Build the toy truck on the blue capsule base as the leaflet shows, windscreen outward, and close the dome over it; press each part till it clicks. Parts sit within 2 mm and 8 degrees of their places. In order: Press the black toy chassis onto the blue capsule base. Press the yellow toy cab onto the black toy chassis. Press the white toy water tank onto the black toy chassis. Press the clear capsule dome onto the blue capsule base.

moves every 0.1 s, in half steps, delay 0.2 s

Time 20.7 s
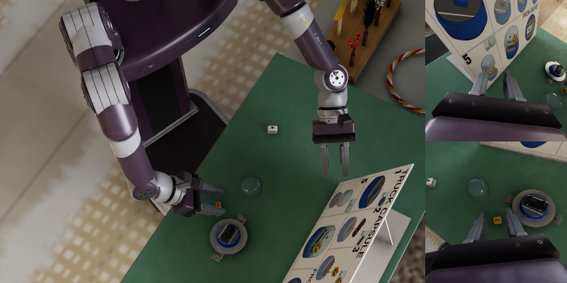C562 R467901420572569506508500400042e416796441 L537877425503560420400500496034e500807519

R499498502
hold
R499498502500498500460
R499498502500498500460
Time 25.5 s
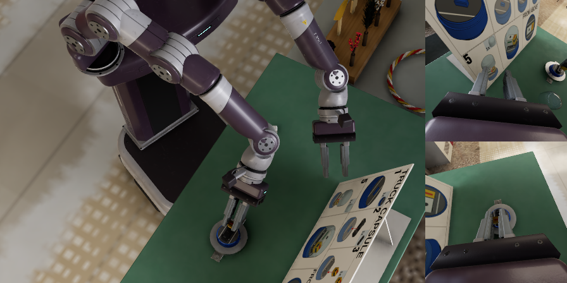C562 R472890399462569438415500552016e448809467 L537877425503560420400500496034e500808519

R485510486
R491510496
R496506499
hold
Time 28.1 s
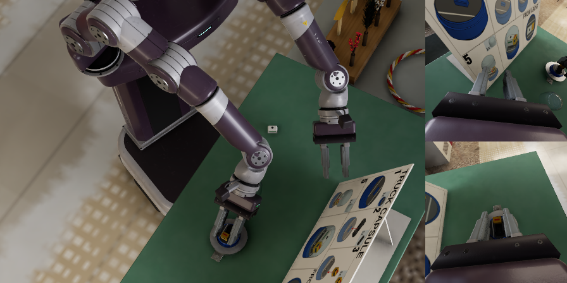C562 R468894394462569438414500552032e446812464 L538877425503560420400500496034e500808519

R499498502
hold
hold
R497486500 L494500505503496502508
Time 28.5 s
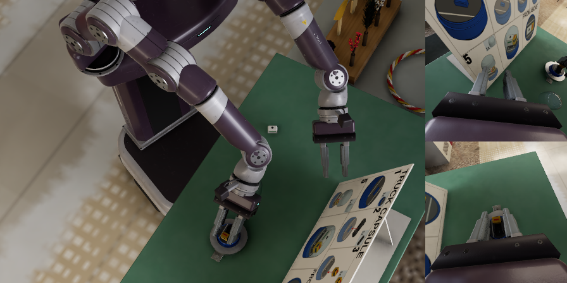C562 R468894394462569438414500552032e446812464 L537877425503560420400500496034e500808519

R497472500 L490502510505490506500
R493452500500496500500 L485504521510480513500
R488436496498492499500 L477510531519472519500
R477420488497482500500 L470512537523464522500
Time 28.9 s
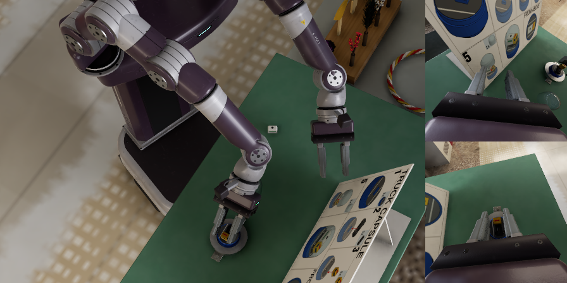C562 R468891394462569438414500552032e446810464 L537878426504561421400498493042e499806519

R467410481496472502500 L466514542525458523500
R462406477496466502500 L462516544525454523500
R461404476496464502500 L460516547525450521500
R461402476496464502500 L459518552524448515500
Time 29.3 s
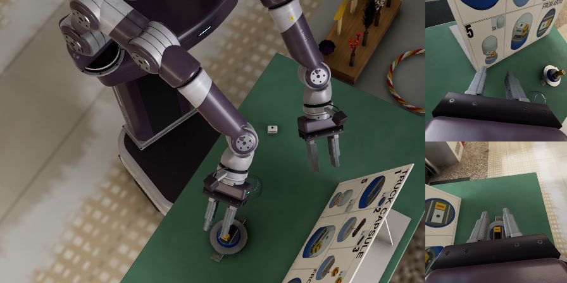C562 R464875392471567432408501539032e437795467 L531881433512573433407485467042e495795518

R462404477496466502500 L458518556523448509500
R467412481496468502500 L456520559522446504500
R472426484497474500500 L454520563518446499500
R478448489497482500500 L453520567514444491500
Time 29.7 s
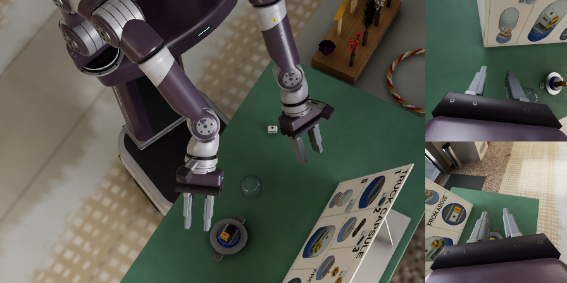C562 R456855386491565425401501513032e422779473 L523884444524585453429483432042e491782511

R486466495497488500500 L450520570512446484500
L449518572508448476500
R499494502 L449516572505452469500
L455514564502460467500
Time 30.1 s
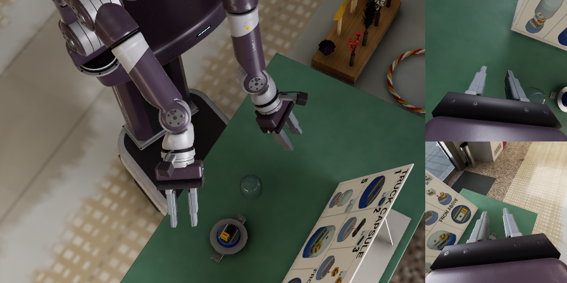C562 R452843384503564423400501497032e414772477 L513888457543587475461493408042e480779505

L461512556499468467500
L472508541499480474500
L483504527499488484500
L492502514500494493500
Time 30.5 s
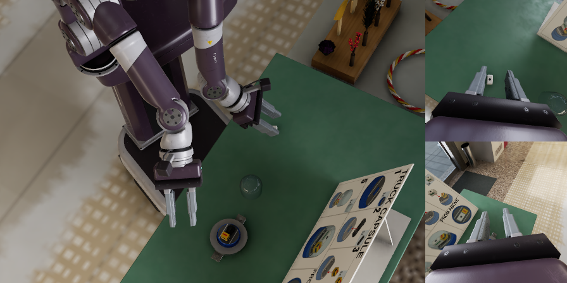C562 R451842383503564423400500497032e414771477 L503892471567574492489499401042e465786502

hold
hold
hold
L504504498
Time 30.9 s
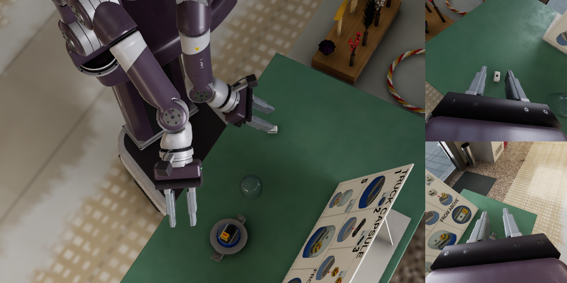C562 R451842383503563423400500497032e414771477 L500892474572569496495500400042e461789501

L506510495500498500500
L509516494
L511522496502498501500
L511524498
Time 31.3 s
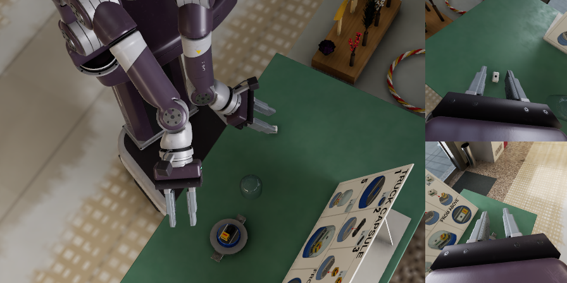C562 R451842383503563423400501497032e414771477 L501894473572569497496500400042e462790500

L509524502
L506520502
L505514504
L503508502
